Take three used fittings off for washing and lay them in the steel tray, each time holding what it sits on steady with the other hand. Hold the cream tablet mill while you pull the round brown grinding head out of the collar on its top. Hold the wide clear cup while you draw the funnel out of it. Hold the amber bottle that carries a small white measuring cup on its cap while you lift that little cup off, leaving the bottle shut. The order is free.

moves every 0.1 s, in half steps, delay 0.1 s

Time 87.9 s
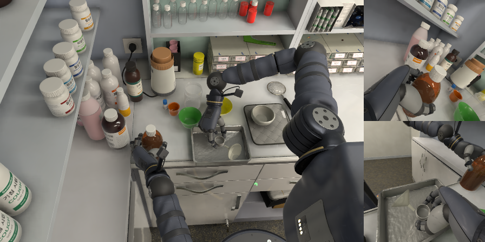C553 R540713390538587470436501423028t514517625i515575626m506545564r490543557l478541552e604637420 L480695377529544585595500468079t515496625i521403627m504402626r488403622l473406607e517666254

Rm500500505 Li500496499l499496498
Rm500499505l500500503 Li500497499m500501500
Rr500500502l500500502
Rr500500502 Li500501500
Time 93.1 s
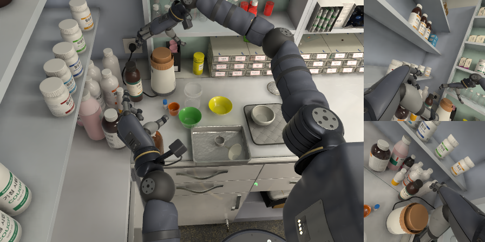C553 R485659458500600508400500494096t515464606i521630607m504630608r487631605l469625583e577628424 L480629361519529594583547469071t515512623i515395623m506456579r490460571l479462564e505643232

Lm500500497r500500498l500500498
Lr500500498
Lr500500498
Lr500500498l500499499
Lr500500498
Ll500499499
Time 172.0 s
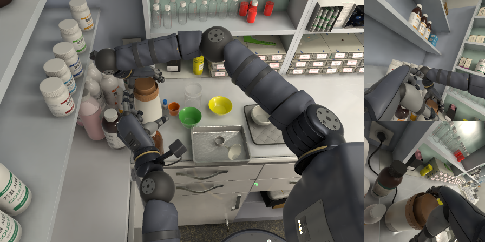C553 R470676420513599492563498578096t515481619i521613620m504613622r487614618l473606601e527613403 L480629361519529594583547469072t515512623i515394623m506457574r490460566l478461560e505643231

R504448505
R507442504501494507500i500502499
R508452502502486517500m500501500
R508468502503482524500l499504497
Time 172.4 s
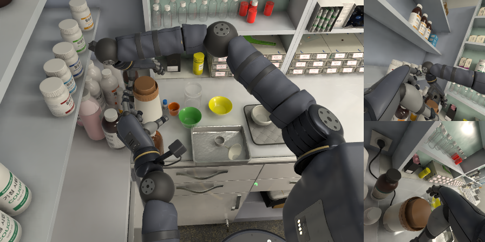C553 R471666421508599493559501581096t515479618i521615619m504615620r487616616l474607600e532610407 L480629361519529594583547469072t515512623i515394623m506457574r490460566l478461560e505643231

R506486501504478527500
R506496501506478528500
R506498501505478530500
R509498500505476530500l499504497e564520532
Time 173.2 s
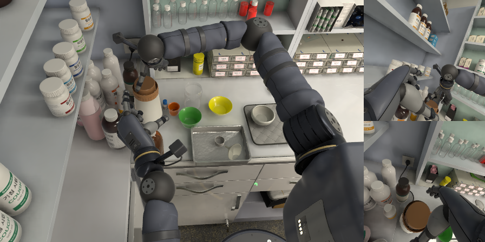C553 R473663422469595495526514595096t515479618i521615619m504615620r487616616l473610598e557617420 L480629361519529594583547468072t515512623i515394623m506457574r490460566l478461560e505643231

R511502501506476528500l499502498
R512502502504476527500
R512504502504476527500
R515506501505476530500
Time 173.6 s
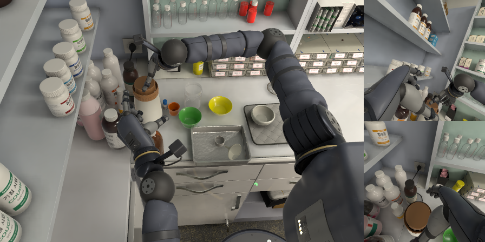C553 R474663422451587490506514599096t515479618i521615619m504615620r487616616l472610598e571628423 L480629361519529594583547468072t515512623i515394623m506457574r490460566l478461560e505643231

R515506501505476530500
R516508504506476528500
R516510504504474527500
R518514505504474527500
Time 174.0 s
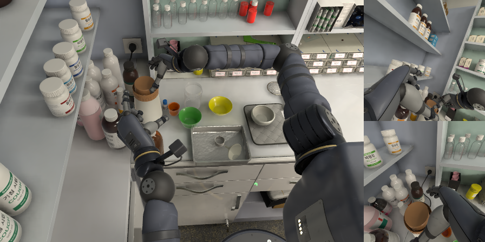C553 R477665423435574481481509598096t515479618i521615619m504615620r487616616l472610598e591644421 L480629361519529594583547468072t515512623i515394623m506457574r490460566l478461560e505643231

R520516506504474527500
R520520509502474526500
R523524512502474526500
R526536519499472522500
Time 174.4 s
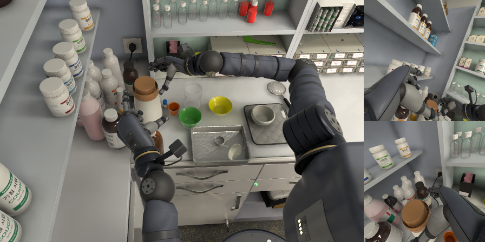C553 R481668424428562470464503593096t515479618i521615619m504615620r487616616l472610598e603651417 L480629361519529594583547468072t515512623i515394623m506457574r490460566l478461560e505643231

R527546526497474519500
R522544530496482512500
R514536528495490504500
R505520516l499503497
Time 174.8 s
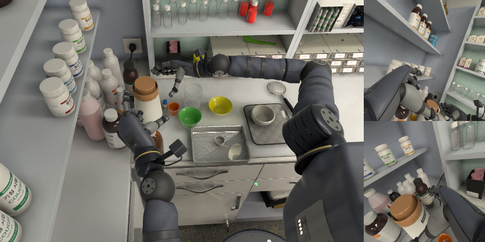C553 R486677429427553457449500586096t515479618i521615619m504615620r487616616l472610598e612650414 L481629361519529594583547469072t515512623i515394623m506457574r490460566l478461560e505643231

R500506504500498500500
R500500500
hold
hold
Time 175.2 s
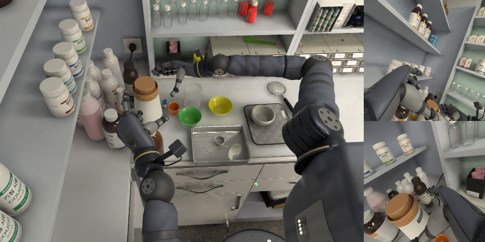C553 R486678431427553456448500585096t515479618i521615619m504615620r487616616l472610598e612647415 L480629361519529594583547469072t515512623i515394623m506457574r490460566l478461560e505643231

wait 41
Rl500501499
hold
hold
hold
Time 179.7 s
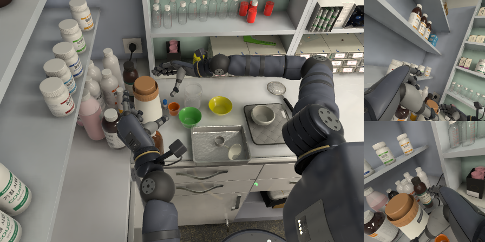C553 R486678431428553456448500585096t515479618i521615619m504615620r487616616l472610598e612647415 L480629361519529594583547469072t515512623i515394623m506457574r490460566l478461560e505643231

hold
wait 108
R484510492
R468520483
R459526478
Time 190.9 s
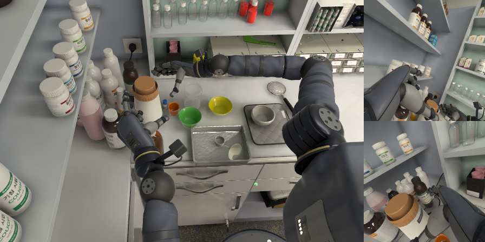C553 R484680429428553456448500585096t515479618i521615619m504615620r487616616l472612597e609649415 L481629361519529594583547469072t515512623i515394623m506457574r490460566l478461560e505643231

R460528477
R460528477
R462526478
R467522480
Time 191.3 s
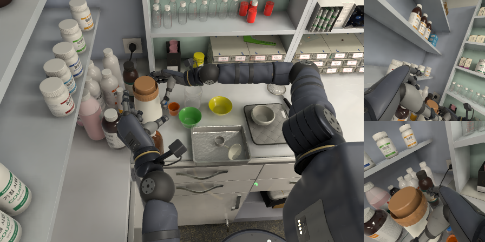C553 R475686424428553456448500585096t515479618i521615619m504615620r487616616l472612597e602655416 L480629361519529594583547469072t515512623i515394623m506457574r490460566l478461560e505643231

R473518483
R485510490
R495504497
hold
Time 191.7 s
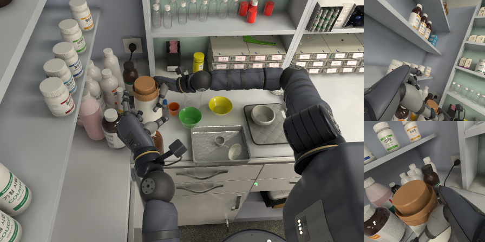C553 R470689421428553456448500585096t515479618i521615619m504615620r487616616l472612597e598658416 L480629361519529594583547469072t515512623i515394623m506457574r490460566l478461560e505643232

hold
hold
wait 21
Rt500502502i500497502m500496502r500498502l500493505 Lt500496501i500503501
Rt500504503i500495503m500495503r500496503l500490507
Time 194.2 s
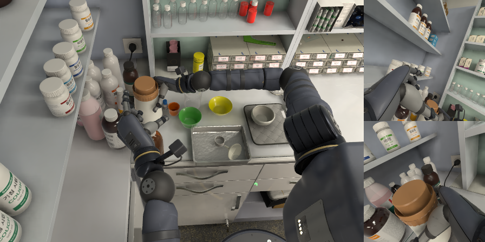C553 R471689421428553456448500585096t515479618i521615619m504615620r487616616l472612597e598658416 L480629361519529594583547469072t515512623i515394623m506457574r490460566l478461560e505643231

Ri500495503m500495503r500496503 Li500503501
Rt500504502i500494503m500495503r500495503
Rt500505503i500495503m500495502r500494503l500497502
Ri500495502m500495501r500494502
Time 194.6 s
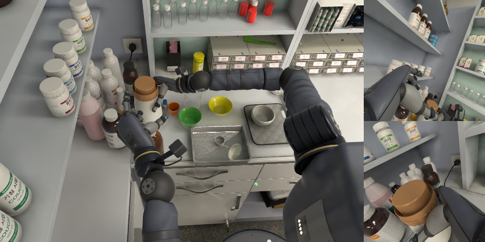C553 R471689421428553456448500585096t515483621i521609622m504609624r488611620l472602604e598658416 L480629361519529594583547469067t515508624i515398625m506457574r490460566l478461560e505643231

Rt500504502i500496502m500495501r500494501l500497502
Rt500501501i500501500m500495501r500495500l500496502
Rm500494500r500495500l500496502
Rr500495500
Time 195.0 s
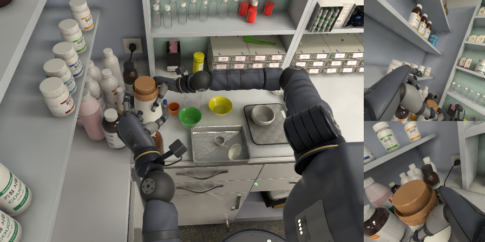C553 R471689421428553456448500585096t515485622i521607624m504603626r488603622l472598606e598658416 L480629361519529594583547469066t515508624i515398625m506457574r490460566l478461560e505643232

Rm500496500r500495500l500496502
Rt500503501i500497501m500499500r500497500l500502499
Rt500517504i500490503m500496500l500504498
Rt500533505i500483504m500492500r500496501
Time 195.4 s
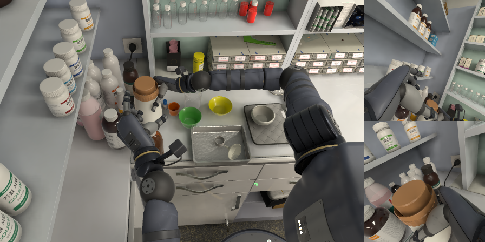C553 R471689422428553456448500585096t515485622i521607624m504599625r488598621l472595607e598658416 L480629361519529594583547469066t515508624i515398625m506457574r490460566l478461560e505643232

Rt501546503i500478505m500488500r500493501
Rt501543503m500488500
hold
Rr500493501
R500498496
R498480495
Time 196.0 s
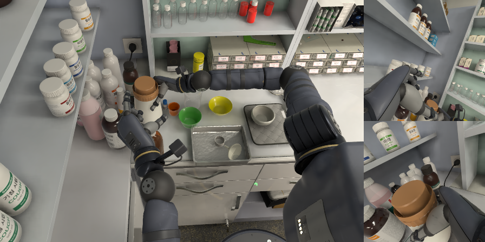C553 R471689422428553455448500585094t515491624i521603625m504597625r488597622l472598605e598658416 L481629361519529594583547468066t515508624i515398625m506457574r490460566l478461560e505643232

R497456494
R498426492504500502500
R500406487508498502500t506540503e503480506
R513414480515496501500
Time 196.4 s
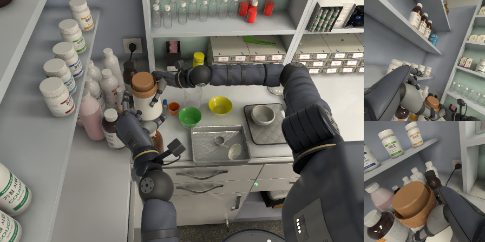C553 R470678420428554456447499585093t511491623i521602625m504597625r487597622l472598605e598655417 L480630362519529594583546468066t515508624i515398625m506457574r490460566l478461560e505643231

R521434473522494501500t508540503i499483503
R523458469528492499500
R521468468527492501500
R520480467527492501500
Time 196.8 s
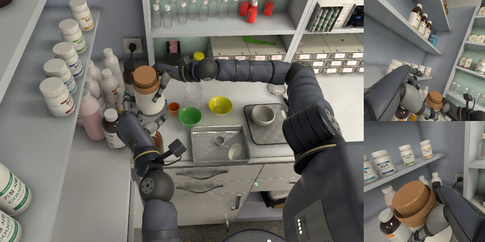C553 R474669415430561463443483581094t514491623i520602625m504596626r487596622l472598605e602654416 L480630362519529594583546468066t515508624i515398625m506457574r490460566l478461560e505643232

R521488466527492501500 L504500497
R519492465527492501500 L503514506502498496500
R520494467525492500500 L505534516503498490500e508528520
R519494469525492500500 L506548526503500486500e510532528
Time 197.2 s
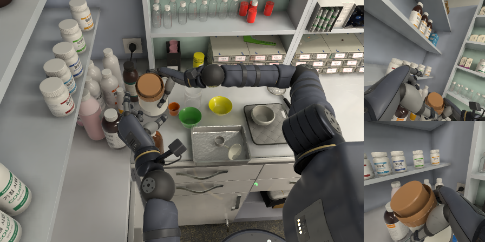C553 R478669409431566470439470573094t515491623i520602625m504596626r487596622l472598605e605656415 L480632363520528594584545469066t515508624i515398625m506457574r490460566l478461560e505645233

R519496469525492500500 L506552531503500486500e514540533
R519496465525494500500 L508554532504498484500e520548535
R519496465525494500500 L507552529504498484500
R516494470523494499500 L507546524505500487500
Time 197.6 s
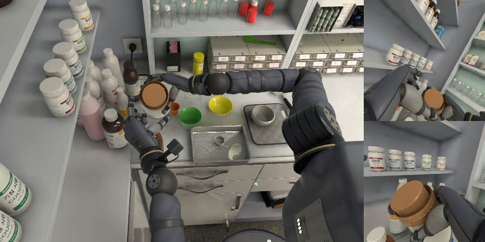C553 R481669403432570479436457563094t516490623i519602625m504596626r487595622l472598605e608657413 L481644370522523595589535471066t515508624i515398625m506457574r490460566l478461560e508653239

R514494478519494499500t501542503r501496500e508508493 L506536519503500490500
R509492487512496499500e505508496 L504520509501500494500
R506492492t500542502i502484503e501502498
R505492496e500498500 L504498497
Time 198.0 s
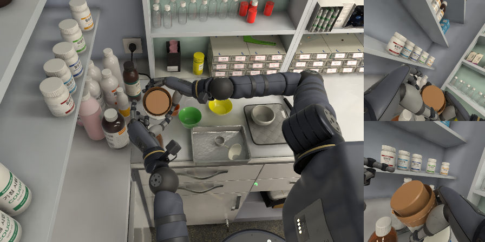C553 R483670400433573484433451556094t516490623i519602625m504595626r488595622l472598605e610659411 L482650374524520595591530471066t515508624i515398625m506457574r490460566l478461560e512660245

Ri502485503r500498500e500498500
hold
hold
L503496495
R506490494 L504496493
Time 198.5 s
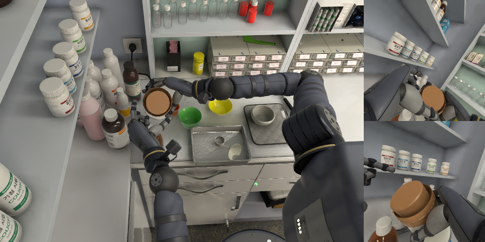C553 R483670400433573484433451556093t515490623i520602625m504595626r487595622l472598605e610659411 L482650374524520595591530471066t515508624i515398625m506457574r490460566l478461560e512660245

L506496494
hold
hold
Rt500541502m499490500r500496500
hold
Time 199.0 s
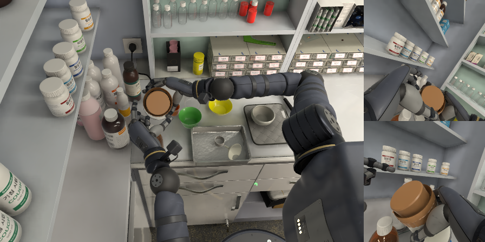C553 R483670399433573484433451556093t515490623i520602625m504595626r487595622l472598605e610659411 L482650374524520595591530471066t515508624i515398625m506457574r490460566l478461560e512661244

Ri502486503r500498500 Le495488497
Le491480495
Le491480495
L504504505t500501500
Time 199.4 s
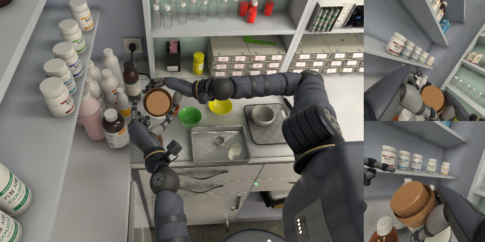C553 R483670399433573484433451556093t514490623i520601626m504596626r487595622l472598605e610659411 L482650374524520595591530471066t515508624i515398625m506457574r490460566l478461560e511658244

L508512520e507506524
R504492497504502500500 L512518533503500499500e515514540
L512518536e520518540
L512516533
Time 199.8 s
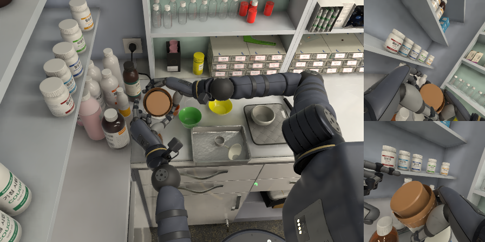C553 R483670399433573485434451556093t514490623i520601626m504596626r487596622l472598605e610659411 L483653378524519595591530471067t515509624i515398625m506457574r490460566l478461560e512659248

R505490496502500501500t502541503i501487503 L511512531
R505490496 L509506521500500500500
L505502507
hold
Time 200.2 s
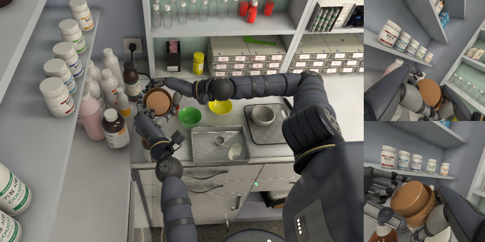C553 R483670399433573485434451556093t514490623i520601626m504596626r487596622l472598605e610660411 L485656386524519595591530471067t515509624i515398625m506457574r490460566l478461560e516662256

hold
hold
hold
Lt500495501i500507501
Lt500494501i500508501
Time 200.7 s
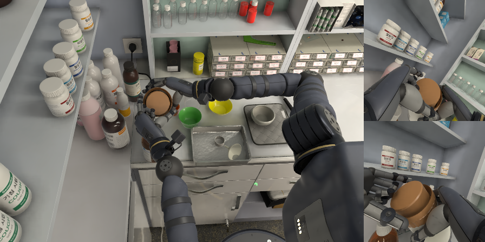C553 R483670399433573485434451556093t514490623i520601626m504596626r487596622l472598605e610660411 L485656386524519595591530471065t515508624i515400625m506457574r490460566l478461560e516662256

Lt500495500
Rt503541503i502488503 Lt500497500i500505500
Lt500497500i500504500
Lt500496500i500504500
Rr500496501 Li500504500
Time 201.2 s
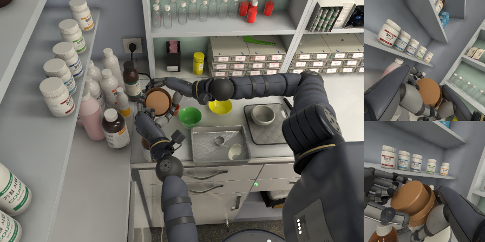C553 R483670399433573485434451556093t515491624i520601626m504596626r487596622l472598605e610660411 L485656386524519595591530471055t515502625i515408626m506457574r490460566l478461560e516662256

Lt500497500i500504500
Rr500494501 Lt500497500i500499500
Lt500497500i500499500
Lt500497500
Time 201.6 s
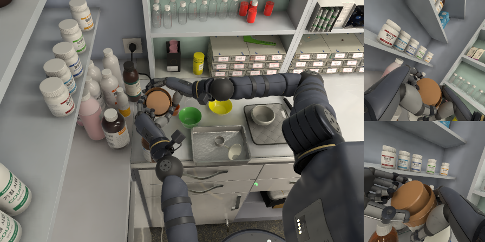C553 R483670399433573485434451556093t515491624i520601626m504596626r487596622l472598605e610660411 L485656386524519595591530471050t515498625i515411625m506457574r490460566l478461560e516662256

Lt500497500
Lt500496500i500506500r500500499
Lt500486500i501516500m500500497r500500497l501500498
Lt501476499i502526499
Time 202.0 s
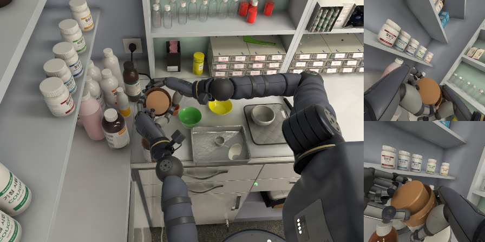C553 R483670399433573485434451556093t515491624i520601626m504596626r487595622l472598605e610660411 L485656386524519595591530471047t515496625i515410625m506457574r490460566l478461560e516662256

Lt502474498i502526498m500500497r500500497l501500497
Lt502473497i502527497m500500497r500500497
Rt500540502i502489502 Lm500500497r500500497l501500497
L503496495m500500497r500500497
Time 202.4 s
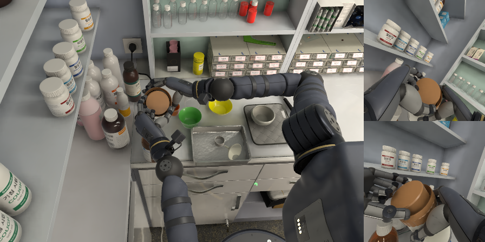C553 R483670399433573485434451556093t515491624i520602626m504596626r487595622l472598605e610660411 L485656386524519595591530471045t515494625i516412626m506456570r490460562l479461556e516662256

L504486488m500500497r500500497l500500498
L503476481m500500497r500499497l500500498
L503472477
L503472477m500500497r500499498l500499498
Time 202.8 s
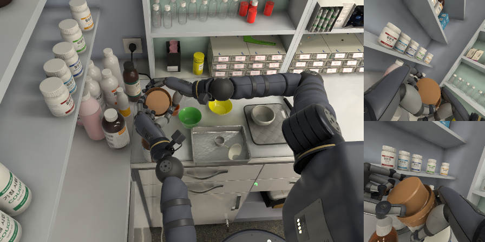C553 R483670399433573485434451556093t515491624i521602625m504596626r487595622l472598605e610660411 L485653384524519595591530471045t515495625i516412626m506456566r490460558l479460553e514660254

L505472478
L506474480
L503484486m500499499r499499499l500499499
hold
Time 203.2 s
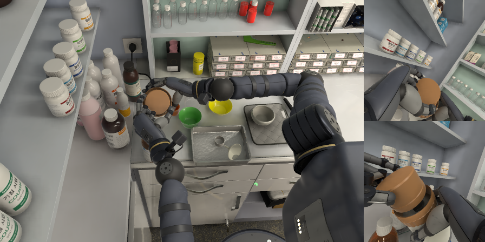C553 R483670399433573485434451556093t515491624i521602625m504596626r487595622l472598605e610660411 L485648380524519595591530471046t515495625i516412626m506456563r490459557l478459552e511656249

hold
Lr500498499
R503492499 L505500496
R499490506496502500500 L516512486494502503500
R496490516487504500500 L531526476486504504500
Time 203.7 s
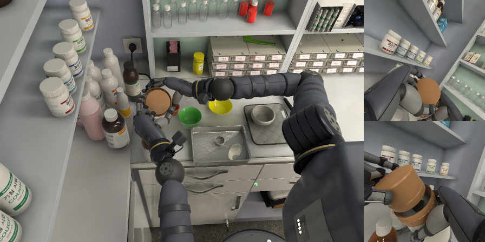C553 R483670400433573484434451557093t515491624i521602625m504596626r487595622l472598605e610660411 L486649379524519595591530471046t515495625i516412626m506455563r490457556l478459551e511656249

R492490523481506501500 L546542473481504506500
R489490526479508500500 L558556476478504507500
R487488529478508499500 L565566485477506506500
R488488530477508501500 L566570495475506505500e504508502
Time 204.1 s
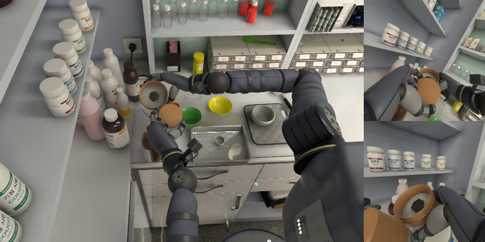C553 R480669405432570476436462567093t514491624i521602625m503596626r487595622l472598605e608658413 L496660375526534590589528464046t515495624i516412626m506455563r490457556l478459551e508653243

R489490528477508501500 L569568503476504503500e513530514
R489490528478508499500 L572568505477504501500e519542519
R488492527478508499500 L573566507477504501500e524546522
R488496527477508501500 L572564509478504499500e531552528
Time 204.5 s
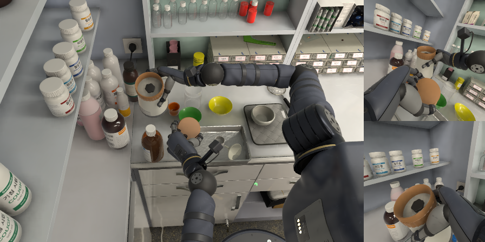C553 R476668412431564466441477577093t513491624i521602625m503596626r487596622l472598605e604655415 L513678376528552581587521456046t515495624i516412626m506455563r490457556l478459551e512661246

R486502526477510501500 L573562507476506498500e535554528
R485510528476510503500i500489503r501493501 L572560505474506498500t503473497i501526497e541556529
R484518526476508503500 L554558501481504497500e544558519
R487530525477506501500t505539503m500488500 L532560499489502499500e541552508
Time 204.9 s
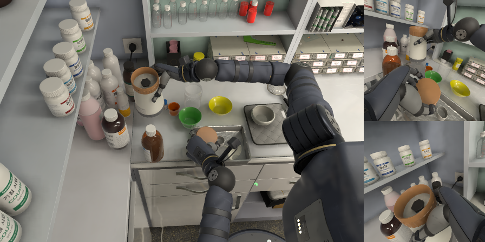C553 R472671417428557460446490583093t512492624i521602625m503597626r487597622l472598605e601655416 L526691377532563571586512450046t516495624i515412626m506455563r490457556l478459551e518670251

R493544517483506502500 L513558498496500500500e534544500
R500554509490504502500 L505550496498500499500e527534496
R505554503 L500540496e516522495
R504542500 L502524496
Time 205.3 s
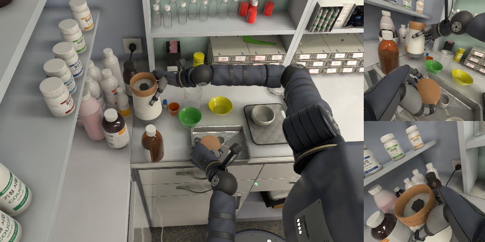C553 R470682421427551455448500586093t513492624i520603625m503598626r487597622l472598605e599657416 L528703377533566568586509450046t516495624i514412625m506455563r490457556l478459551e526680252

R505530498 L502510496
R505516498t506538503m501486500 L502502496
R504504497 Lt499473497i502527497
hold
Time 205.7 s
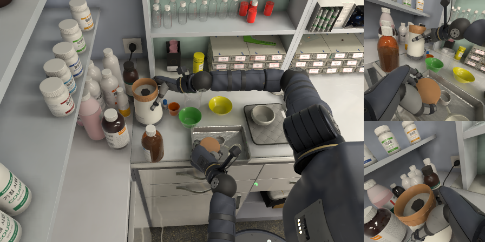C553 R471688421426551456448500586093t514492624i521603625m503598626r487597622l472598605e599660415 L529705377533566568586510450046t517494624i514412625m506455563r490457556l478459551e527681251

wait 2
R501500498t502537502i500488503r501493501
R499504497498500499500t501519503i500494502m500493500r500496501 Lt499487500i501514500
Rt500499500i500499500m499500500r499500500 Lt501500500i500500501
Rt500499499i500501500m500502500r500502500l500502499 Lt500502500i500499500
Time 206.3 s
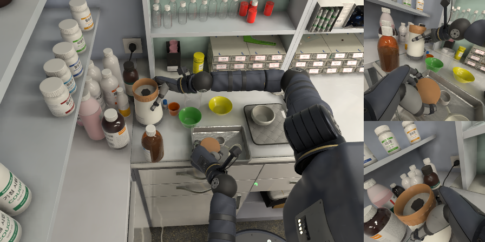C553 R471689421426551456448500586094t515492624i521604625m503598627r487597623l472598605e599660415 L529705377533566568586509450046t517494624i514412625m506455563r490457556l478459551e527681251

Rt501499499i500503499m500503500r500503500l500503498 Lt500503500i500498500
Rt501499499i500506497m500504500r500504500l500505497 L500500500t499503500i500497500
Rt501494497i500510495m500513496r500513496l500509495 Lt499508500i500493500m500501503r500501502l500501502
Rt504489493i500512493m501514494r501513495l500509494 Lt499507500i501494500m500501506r500503503l501503503
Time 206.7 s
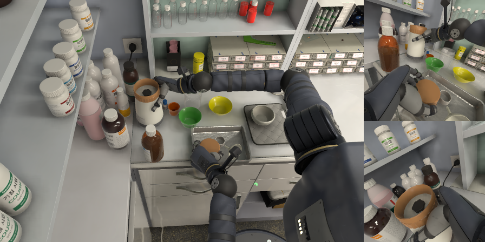C553 R471689421426550455448500585096t514487622i520607624m503602626r486601622l472602603e599660415 L529706377533566568586509450052t517498625i514407626m506455563r490457556l478459551e527682251

Rt500491495i501512493r501512495l500507495 Lt499505500m500500506r500502506l501502505
Rt500497498i501508494m501505497l500504497 Lt499501500m500500506r500501504
Rt498501501i501504497 Lt499500500m500500505
Rt498502501i500500499r500501499 Lm500500504r500500502l500500502
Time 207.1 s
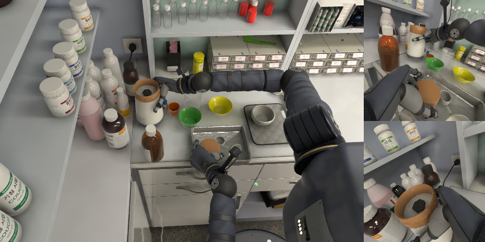C553 R471689421426551455448500586096t516477617i521617619m504614621r487615617l472609599e599660415 L529706377533566568586510450061t516505625i515402626m506456570r490459561l479461556e527682251

R500500500t500500501i500498501 Lr500500502
Rl500501499 Lr500500502l500500502
Lm500500501r500500502
R501500498i500499500 Lr500500502l501500502
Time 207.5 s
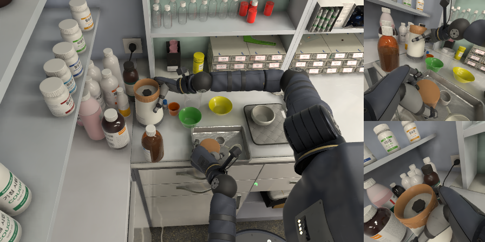C553 R471689421426551455448500586096t515478618i521616619m504615620r487616616l472612597e599660415 L529705377533565568586510450060t515505625i515402626m506456574r490459564l478461558e527682251

Rt500501500 Lr500500502
hold
R497500501 L497500501
L496502503
R500500500 L497500501
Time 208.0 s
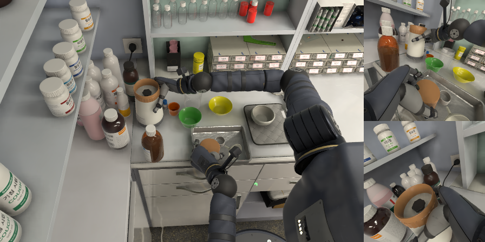C553 R471689421426551455448500586096t515479618i521615619m504615620r487616616l472611598e599660415 L529706377533566568586510450060t515505625i515402626m506456574r490459566l479461560e527682251

hold
hold
R518484509 L498480495
R534468521 L495456488
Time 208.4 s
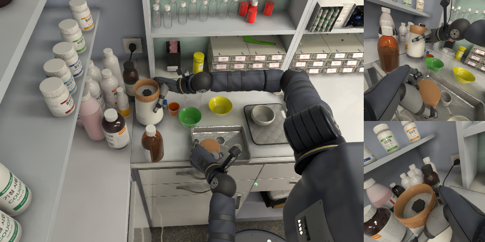C553 R472688422426551455448500586096t515479618i521615619m504615620r487616616l472611598e600658415 L528704377533565568586510450060t515505625i515402626m506456574r490459566l479461560e527681251

R546460524 L492438482
R547456523501500498500 L488430476e466464482
R535458512501506489500 L485426469e462460478
R520462497503514481500 L482424466e464460474
